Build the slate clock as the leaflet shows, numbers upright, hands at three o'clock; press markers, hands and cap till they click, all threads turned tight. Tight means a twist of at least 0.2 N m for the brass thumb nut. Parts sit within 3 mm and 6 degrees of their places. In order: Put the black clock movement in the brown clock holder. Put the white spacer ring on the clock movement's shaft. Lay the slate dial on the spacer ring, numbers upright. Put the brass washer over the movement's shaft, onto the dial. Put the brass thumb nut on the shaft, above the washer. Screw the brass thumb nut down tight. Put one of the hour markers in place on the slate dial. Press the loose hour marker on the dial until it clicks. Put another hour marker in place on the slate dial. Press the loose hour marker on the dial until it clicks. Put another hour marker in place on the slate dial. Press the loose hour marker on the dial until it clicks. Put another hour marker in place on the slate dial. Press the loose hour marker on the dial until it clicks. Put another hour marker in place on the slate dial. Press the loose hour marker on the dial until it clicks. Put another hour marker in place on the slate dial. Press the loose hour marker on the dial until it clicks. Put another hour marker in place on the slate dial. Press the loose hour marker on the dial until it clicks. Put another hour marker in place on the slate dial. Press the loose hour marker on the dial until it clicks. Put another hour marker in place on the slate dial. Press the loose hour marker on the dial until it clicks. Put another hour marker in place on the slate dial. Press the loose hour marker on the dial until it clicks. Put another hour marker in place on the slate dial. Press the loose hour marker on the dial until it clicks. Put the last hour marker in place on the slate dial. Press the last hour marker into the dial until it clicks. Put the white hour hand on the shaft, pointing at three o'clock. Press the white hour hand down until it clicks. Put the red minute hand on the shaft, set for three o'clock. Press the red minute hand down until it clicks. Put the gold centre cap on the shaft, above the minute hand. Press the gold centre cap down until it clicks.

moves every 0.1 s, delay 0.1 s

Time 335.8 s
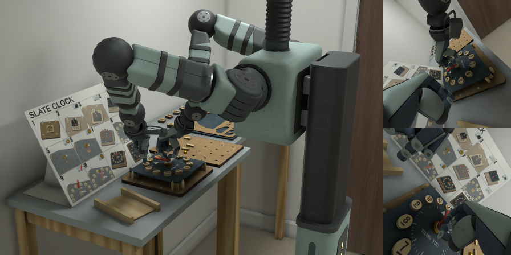C520 R481671648500600500415500552000t515532591i516547592m506536562r492534555e510568668 L466660618500600500494500400000t518463567i514460605m505464562r492466555e459566540

R502506501
R502507500
R502507500
R503509500499500500500
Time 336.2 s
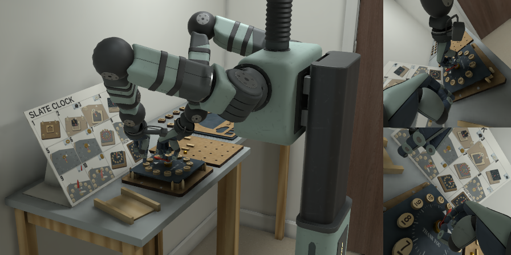C520 R481673649500600500415500552000t515532590i516547591m506536562r492534555e509570668 L466660618500600500494500400000t518463567i514460605m505464562r492466555e459566540

R503511500499500500500
R503510500t500499501
Rt500501500i500498500r500500499
Rt500504499i500496499m500500498r500500497
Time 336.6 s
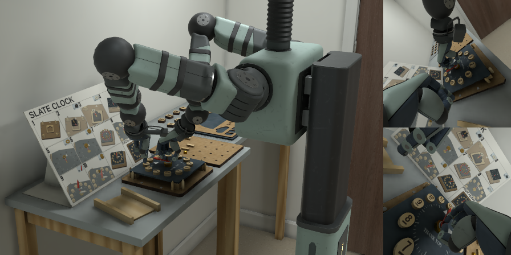C520 R481673648499600500415499552000t515532589i516548590m506536562r492534555e509571668 L466660618500600500494500400000t518463567i514460605m505464562r492466555e459566540

Rt501505499i501495499m500500497 L500499501
R503508500m500500498
R503501500t501502501i500499501
R503495500t500498502i499503502m500500502r500500502
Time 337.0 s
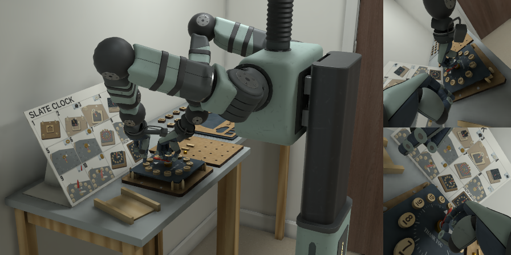C520 R481674648499600500415499552000t514533587i517546589m506536560r492534553e509571668 L466660618500600500494500400000t518463567i514460605m505464562r492466555e459566540

R502493500t500494502i499506502m500500503r500500503
R502492500t500494502i499506502
R503490500
R502488500
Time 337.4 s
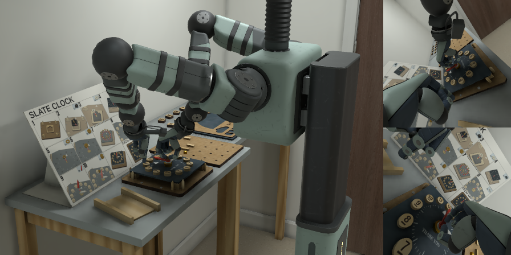C520 R481671648500600499415500552002t515529590i515551591m506536562r492534555e510569668 L465660618500600500494500400000t518463567i514460605m505464562r492466555e459566540

R501492500
hold
hold
hold
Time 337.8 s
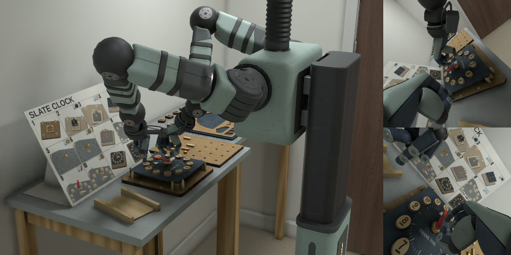C520 R481668648500600499415500552004t515527590i515552592m506536562r492534555e511566669 L466660618500600500494500400000t518463567i514460605m505464562r492466555e459566540

hold
Rt500497504i499504505
Rt500487511i498515512
Rt500477514i497528513
Rt500470509i499528506
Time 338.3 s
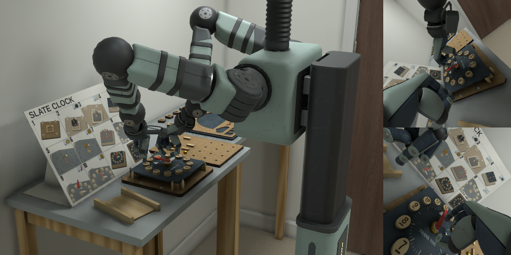C520 R481668648500600499415500552011t515523595i514558598m506536562r492534555e511566669 L466660618500600500494500400000t518463567i514460605m505464562r492466555e459566540

Rt499475502i500521499
Rt498486499
Rt498493499
hold
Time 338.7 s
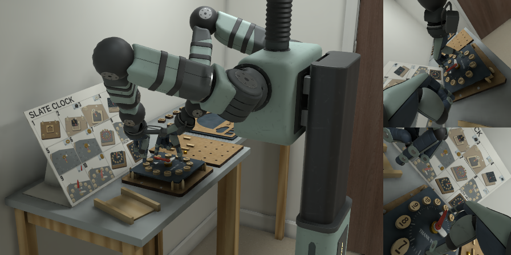C520 R481668648500600499415500552057t514492604i513588604m506536562r492534555e511566669 L466660618500600500494500400000t518463567i514460605m505464562r492466555e459566540

R502499502t499505501i500498501
R505499511500499500500t500509501i500495502
R508500522500498500500t500512501i500492502
R511500531500495501500t500511500i500490501e516499538
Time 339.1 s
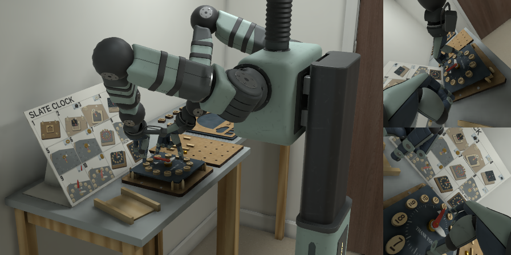C520 R482668651500600500414500551051t513497605i513586605m506536562r492534555e511565671 L465660618500600500494500400000t518463567i514460605m505464562r492466555e459566540

R513500537500493500500t500511500i500490500e524500549
R515500543500492500500t500511500
R516500546500492500500t500511500i500494499
R516500546500491500500t500511500i500492500
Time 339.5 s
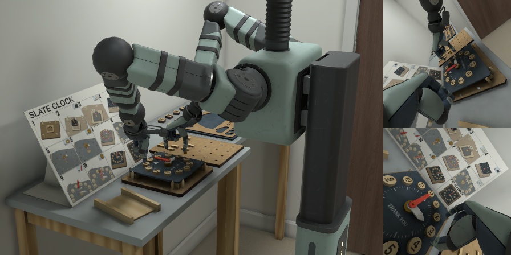C520 R487668669500600500409500542032t513510605i513574606m506536562r492534555e522565690 L465660618500600500494500400000t518463567i514460605m505464562r492466555e459566540

R515500544500491500500t500509500i500490500
R513503537500491500500t500507500i500489500
R510506529500491500500t500502500i500490500
R506510518500493500500t500502500i500495500
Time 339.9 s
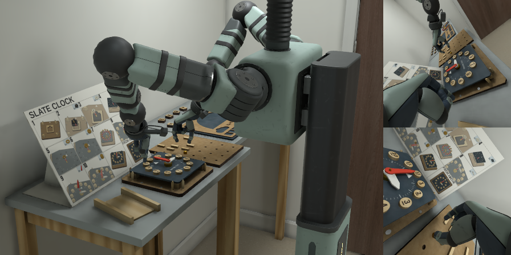C520 R493669687500600500405500530016t513521605i513562606m506536562r492534555e546567712 L466660618500600500494500400000t518463567i514460605m505464562r492466555e459566540

R503512508500494500500
R501509502t500507498i500494498m500500499r500500499
Rt500501500i500498500m499500500r500500501
Rr500500501
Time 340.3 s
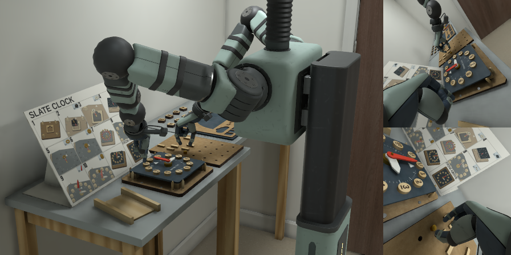C520 R493673691500600500403500524009t513524604i513556605m506536562r492534555e553572717 L466660618500600499494499400000t518463567i514460605m505464562r492466555e459566540

Rr500500501
hold
Rr500500499
R500499498
hold
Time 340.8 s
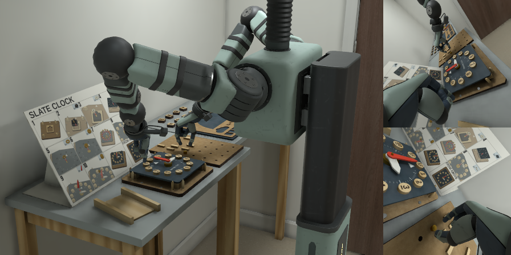C520 R494673691500600500403500524011t513522605i513557606m505536562r492534556e553572717 L466660618500600499494499400000t518463567i514460605m505464562r492466555e459566540

hold
R501500499
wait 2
R501508500
R501516500
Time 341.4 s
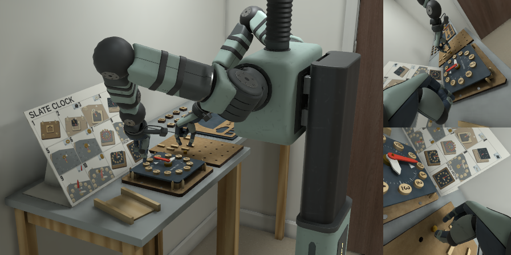C520 R493673690500600500403500524011t513522605i513557606m505536562r492534555e553572717 L466660618500600499494499400000t518463567i514460605m505464562r492466555e459566540

R501516501e497516503
R501512500
R501507500
R501504500
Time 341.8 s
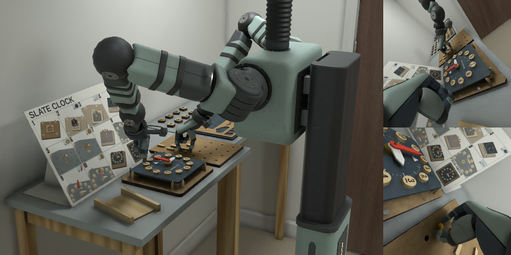C520 R493680691500600500403500524011t513522605i513557606m505536562r492534555e551577718 L466660618500600499494499400000t518463567i514460605m505464562r492466555e459566540

hold
R502502499
Rt500503500i500498500
Rt500506500i500495500
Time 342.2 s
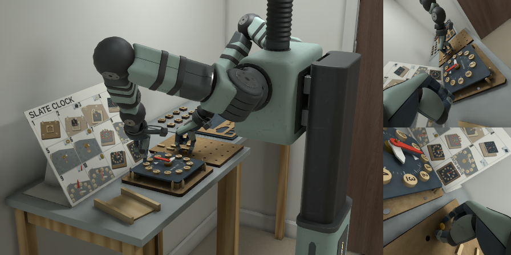C520 R493681691499600500403499524011t513522605i513556605m505536562r492534555e551578718 L466660618500600500494500400000t518463567i514460605m505464562r492466555e459566540

hold
Rt500507500i500494500
R503502499500499499500t500506500i501493500
Rt500506500i501492500
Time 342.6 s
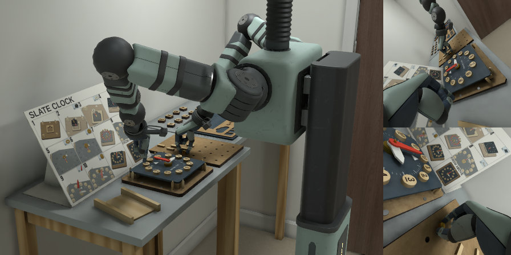C520 R493680691499600500403499524003t513529605i513553606m505536562r492534555e551578718 L466660618500600499494500400000t518463567i514460605m505464562r492466555e459566540

Rt500502499i501494499
Rt500505498i501491497m500500499r500500499
Rm501500498r500500498
R503499500t501509498i502490497m501500497r500500497
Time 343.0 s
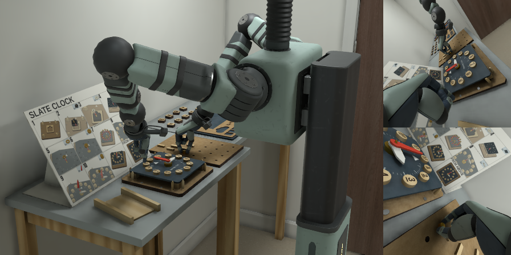C520 R493680691499600500403499523001t512530605i513551606m505536562r492534555e551578718 L466660618500600500494500400000t518463567i514460605m505464562r492466555e459566540

R503495500t501508498
R502491500
R501488499m500500498r500501499
R501485499
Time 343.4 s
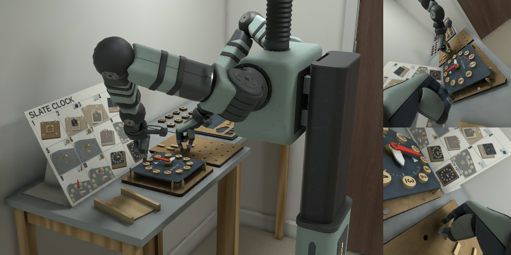C520 R494678691500600500403500523001t512530605i513551606m506536559r492534552e552576718 L466660618500600499494499400000t518463567i514460605m505464562r492466555e459566540

R500482499
R500477498
R499473493
R494478479
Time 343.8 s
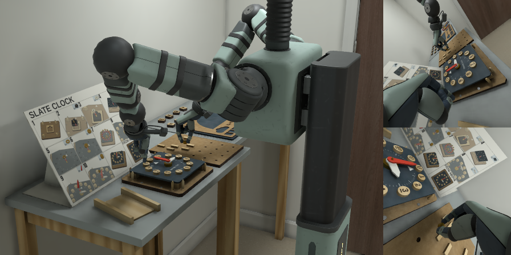C520 R493669690500600500403500523001t513530605i514551606m506536558r492535551e554570717 L466660618500600499494499400000t518463567i514460605m505464562r492466555e459566540

R489487464
R485494455
R485498453e449494464
R486499453e452497460
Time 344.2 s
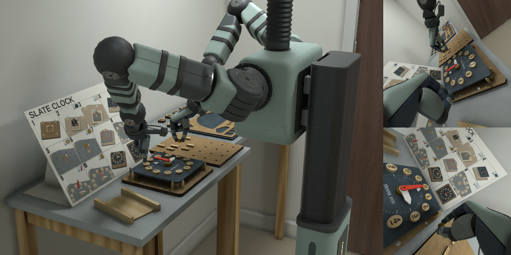C520 R488664674500600500403500523001t513530605i514551606m506536558r492535551e541563707 L466660618500600499494499400000t518463567i514460605m505464562r492466555e459566540

R487499455e457497456
R488499459e464499457
R490500464500501501500e472502463
R493501474e481504474
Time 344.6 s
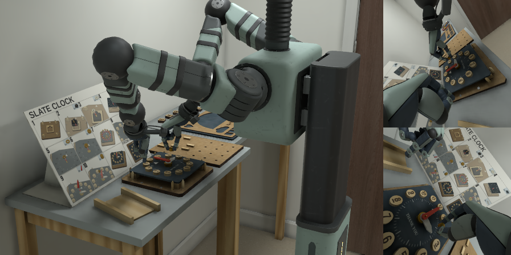C520 R483664655500600500403500523001t513530605i514551606m506536558r492535551e523561689 L466660618500600500494500400000t518463567i514460605m505464562r492466555e459566540

R496502484e489504484 Le499504498
R499503492
R500504497t502509498i500492498r500500499
R500502499
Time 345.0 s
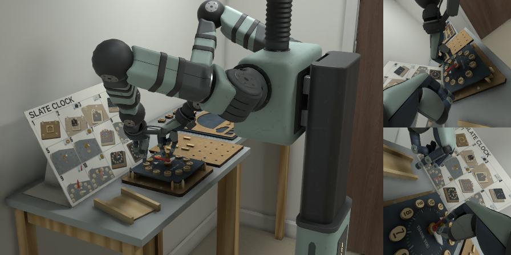C520 R481666648500600500403500523001t513530605i513551606m506536558r492535551e517562680 L465660618500600500494500400000t518463567i514460605m505464562r492466555e459567539

hold
R502500500
hold
hold
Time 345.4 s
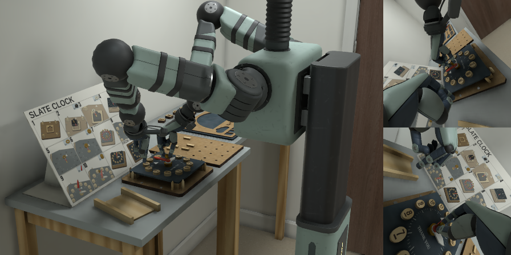C520 R480666648500600500403500523001t514530605i513551607m506536558r492535551e516563680 L466660618500600500494500400000t518463567i514460605m505464562r492466555e459567539

R503501500
R505502499501500500500
R505502499
R502502500
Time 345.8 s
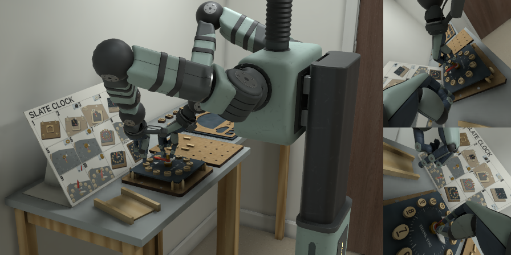C520 R481667648500600501403500523001t514530605i513551607m506536558r492535551e515563679 L466660618500600500494500400000t518463567i514460605m505464562r492466555e459567539

R501503501
R501503501
hold
hold
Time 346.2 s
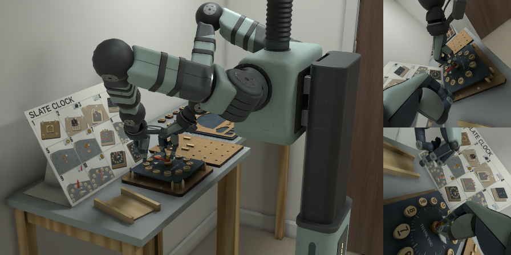C520 R481668648500600501403499523001t514530605i513551607m506536558r492535551e515564679 L466660618500600500494500400000t518463567i514460605m505464562r492466555e459567539

R501499500t499508498i501491498
R502496500
R502496500
hold
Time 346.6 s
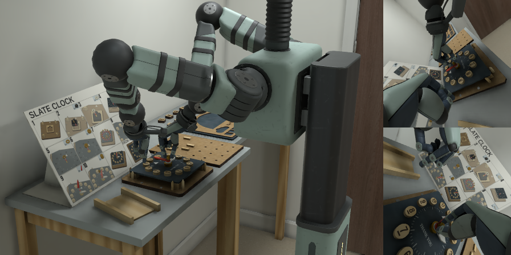C520 R482667648500600501403500523001t513530606i513551607m506536558r492535551e515564678 L465660618500600500494500400000t518463567i514460605m505464562r492466555e459567539

hold
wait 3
R501499501
hold
R502500501
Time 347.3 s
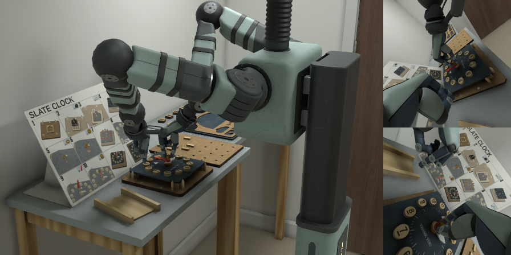C520 R481667648500600501403500523001t513530606i513551607m506536558r492535551e515563679 L466660618500600500494500400000t518463567i514460605m505464562r492466555e459567539

hold
hold
R501500500
R500500499499500499500
R500501499
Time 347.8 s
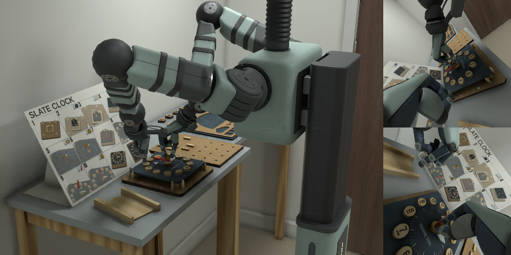C520 R482667648500600500403500523001t513530606i513551607m506536558r492535551e516563679 L466660618500600500494500400000t518463567i514460605m505464562r492466555e459567539

R501502500
R501503500
R501503500
hold
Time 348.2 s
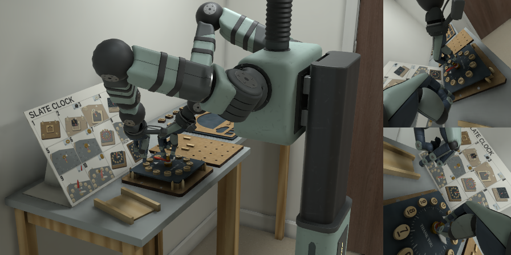C520 R481668648501600500403501523001t513530606i513551607m506536558r492535551e515564679 L466660618500600500494500400000t518463567i514460605m505464562r492466555e459567539

hold
Rt501506498i501493498
Rt500502499i500498499
Rt500499500i500501500
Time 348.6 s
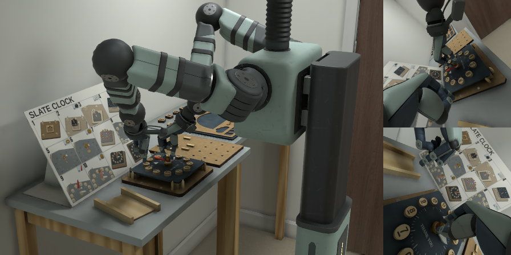C520 R481668648501600500403501523001t513530606i513551607m506536558r492535551e515564679 L466660618500600500494500400000t518463567i514460605m505464562r492466555e459567539

hold
Rt500499500i500501500
Rt500499500i500501500
Rt500497500i500503500
Rt500495499i499505499m500500501r500500501
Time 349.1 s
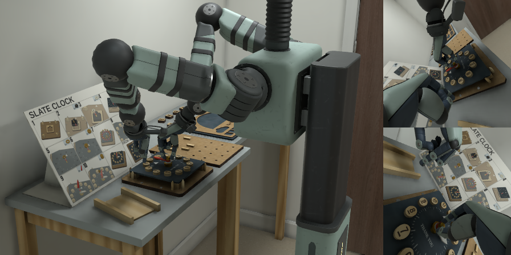C520 R481668648501600500403501523004t513528606i513553607m506536558r492535551e515564679 L466660618500600500494500400000t518463567i514460605m505464562r492466555e459567539

Rt500494499i500505499m500500502r500499503
Rt500494499i500504499r500499504
Ri500502499m500500502
Rt500498500r500500502
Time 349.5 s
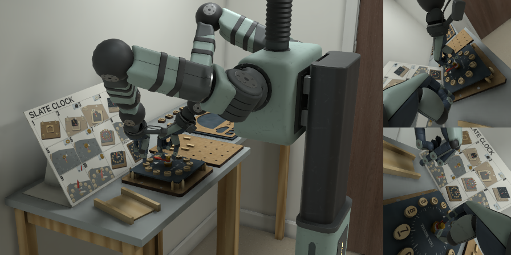C520 R481668648501600500403501523012t513522605i513558606m506536559r492534553e515564679 L466660618500600500494500400000t518463567i514460605m505464562r492466555e459567539

R502499500m499500502
R502494501
R502489501t500499500i500501500 L502499502
R503486505t500495500i500505500m500500501 L507499511500503500500
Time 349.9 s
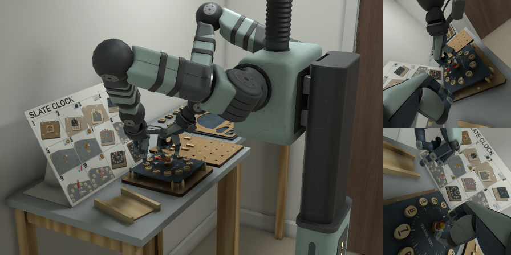C520 R481668648501600500403501523014t512520605i513558605m505536561r492534555e516564679 L466660618500600500494500400000t518463567i514460605m505464562r492466555e459567539

R505485512t500492500i500508500 L513500521501506500500
R511489525t500489500i500510500 L519500531501507501500
R516495536t500489500i500511500e528499540 L522499538500507501500
R518498542t500488500i500511500 L525499542500507500500
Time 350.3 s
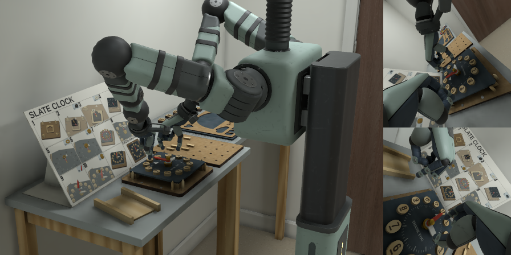C520 R483662654501600500403501523025t512513605i513566605m505536562r492534555e522559685 L470660626500600501487501401000t518463567i514460605m505464562r492466555e457566549

R519500544t500488500i500511500 L525500543500506500500
R518500541t500488500i500511500 L521502535500506500500
R516499536t500489499i500511499 L516505526501507500500
R513499530t500491498i500508498 L510509515501507500500
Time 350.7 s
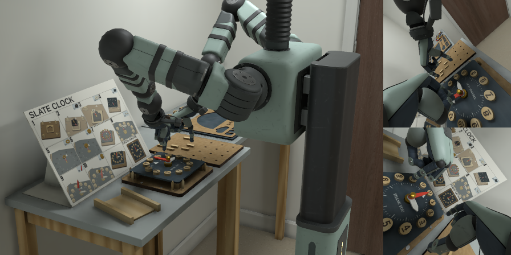C520 R491662673500600500403500523048t512498605i512581605m505536562r492534555e539560705 L480660644500600500477500403000t518463567i514460605m505464562r492466555e458566568

R510499523 L505510506501506500500
R506500512 L501507501
R502500503 L500502499500501500500
L500500498
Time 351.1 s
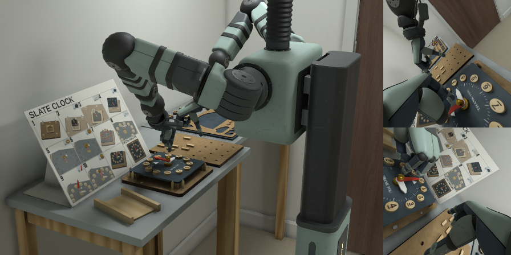C520 R495662684500600500403500523058t512490603i512585605m505536562r492534555e553563713 L482664649500600501469501405000t518463567i514460605m505464562r492466555e458570574

hold
hold
hold
L500499498
R500499498
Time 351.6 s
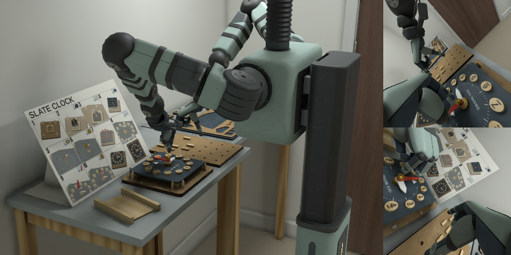C520 R495662684500600500403500523059t512489603i512585605m505536562r492534555e553563713 L482664649500600500469500405000t518463567i514460605m505464562r492466555e458570574

L500500498
R500499499
hold
L501499499
hold
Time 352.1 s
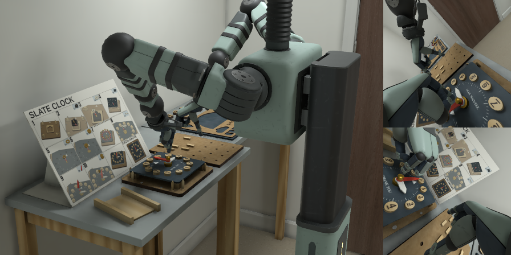C520 R494662683501600500403500523059t512489603i512585605m505536562r492534555e552563713 L482665648500600500469500405000t518463567i514460605m505464562r492466555e458570574

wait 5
L499503499
L498506498500501500500
L498507498
L499507499e497509499
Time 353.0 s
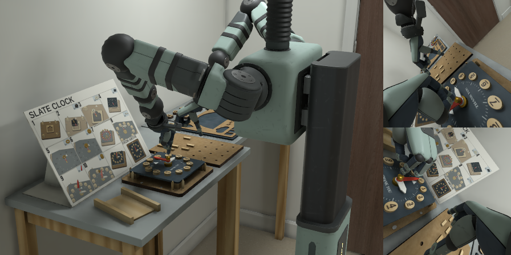C520 R495662683500600500403500523059t512489603i512585605m505536562r492534555e552563713 L482666648500600500468500405000t518463567i514460605m505464562r492466555e458571574

L500506499
L499507498
L499509497
L498511496i499497501
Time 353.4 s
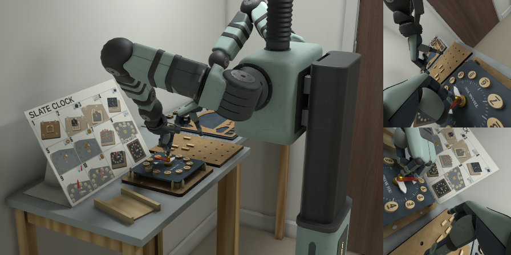C520 R495661683500600500403500523059t512489603i512585605m505536562r492534555e552563713 L481667649500600501468501405000t518463567i515462604m505464562r492466555e457573574

hold
hold
L499508495i499495502
L499505495i499494502
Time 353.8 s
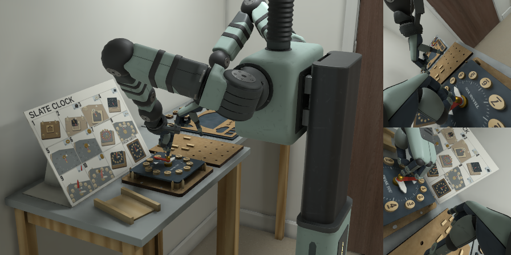C520 R495662683500600500403500523059t512489603i512585605m505536562r492534555e552563713 L481667649500600502468502405000t518463567i515464603m505464562r492466555e457573574

L500502495i499494502
L501499496i499494502
L501496498i499494502
L501491499
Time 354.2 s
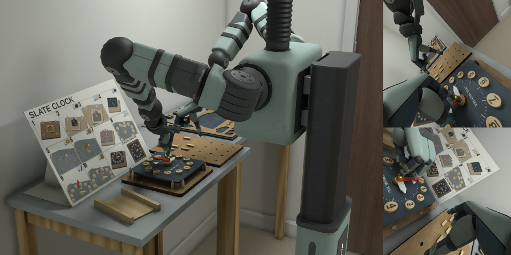C520 R494662683501600500403501523059t512489603i512585605m505536562r492534555e552563713 L481667648500600500468500405000t518463567i514459605m505464562r492466555e457572574

L502483499i500501500
L501480497500499500500i501503499
L497487491500497500500
L492495483500495500500i500502499
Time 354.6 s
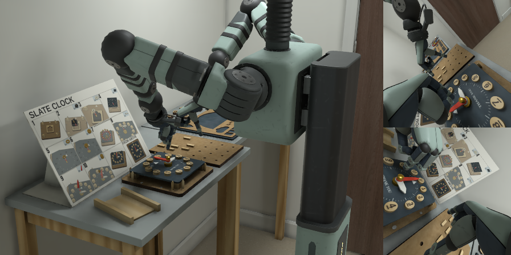C520 R495662683500600500403500523059t512489603i512585605m505536562r492534555e552562713 L481660648500600500469500405000t518463567i514459605m505464562r492466555e458568572

L488499476500493500500i500501500
L485499471500493500500i500501500
L483499465500493500500
L481499461500493500500e499503459
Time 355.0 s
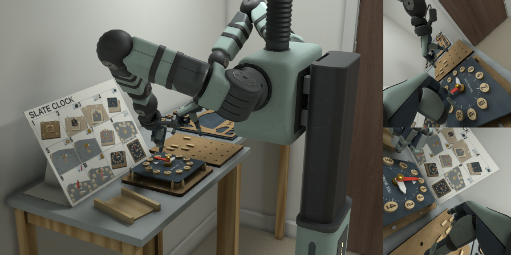C520 R494662683501600500403500523059t512489603i512585605m505536562r492534555e552563713 L475660637500600500479500402000t518463567i515460605m505464562r492466555e457566562

L482500463500493500500e500504459
L485500468500494500500e503503466
L487500475499494500500e503503473
L490500481499494500500e503502480
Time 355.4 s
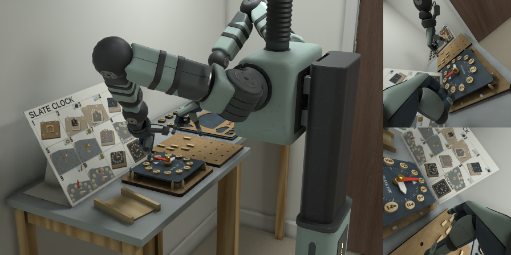C520 R494662683501600500403500523059t512489603i512585605m505536562r492534555e552563713 L468660622500600501489501401000t518463567i515460605m505464562r492466555e458567544

L495500489500496500500e502500490
Le501500498
L501499500
hold
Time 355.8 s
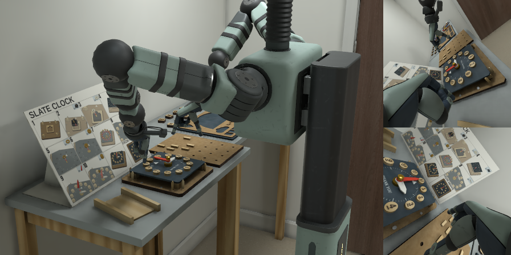C520 R494662683501600500403500523059t512489603i512585605m505536562r492534555e552563713 L466660618500600500494500400000t518463567i515460605m505464562r492466555e459567538

hold
hold
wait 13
L506499510500502500500
L512499521500505500500
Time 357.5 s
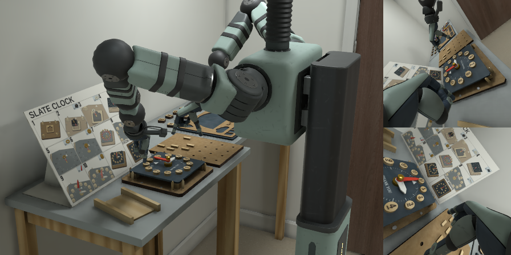C520 R494662683501600500403500523059t512489603i512585605m505536562r492534555e552563713 L466660618500600500493500400000t518463567i515460605m505464562r492466555e459567539

L517500531500507500500
L521500538500507501500
L523499541500507501500
L524500541500507500500e500504544
